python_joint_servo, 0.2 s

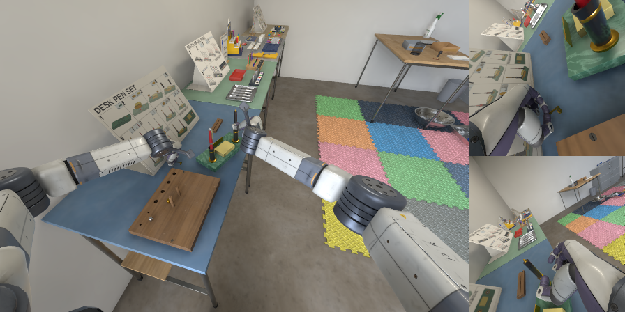R joints 69 -1 -81 56 2 -47 149, 778 127 911, 57 69 -44, 77 -64 0, 16, tips 17 25 107, 17 69 108, 6 43 74, -10 40 66, -21 39 60. L joints 59 56 -74 89 37 -60 43, 628 381 778, -1 25 -97, -100 -5 0, 0, tips 17 -38 106, 19 -51 107, 7 -44 68, -9 -41 60, -21 -40 55. Torso joints 633. Head 12 44. Camera 131 17 1349, 71 15 -69, 20 -98 0
right.servo_j([1.202, -0.015, -1.406, 0.976, 0.031, -0.820, 2.608])
right.gripper.move(0.016)
right.move_thumb(0.017, 0.025, 0.107)
right.move_index(0.017, 0.069, 0.108)
right.move_middle(0.006, 0.043, 0.074)
right.move_ring(-0.010, 0.040, 0.066)
right.move_little(-0.021, 0.039, 0.060)
left.servo_j([1.027, 0.975, -1.283, 1.562, 0.641, -1.040, 0.759])
left.gripper.move(0.000)
left.move_thumb(0.017, -0.038, 0.106)
left.move_index(0.019, -0.051, 0.107)
left.move_middle(0.007, -0.044, 0.068)
left.move_ring(-0.009, -0.041, 0.060)
left.move_little(-0.021, -0.040, 0.055)
torso.move(0.633)
head.move(0.206, 0.763)

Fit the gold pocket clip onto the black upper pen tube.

right.gripper.move(0.017)
right.move_thumb(0.018, 0.024, 0.107)
right.move_middle(0.006, 0.044, 0.074)
right.move_ring(-0.010, 0.041, 0.066)
left.servo_j([1.029, 0.964, -1.283, 1.554, 0.626, -1.063, 0.776])
left.move_thumb(0.018, -0.040, 0.106)
left.move_index(0.019, -0.050, 0.107)
left.move_ring(-0.010, -0.041, 0.060)
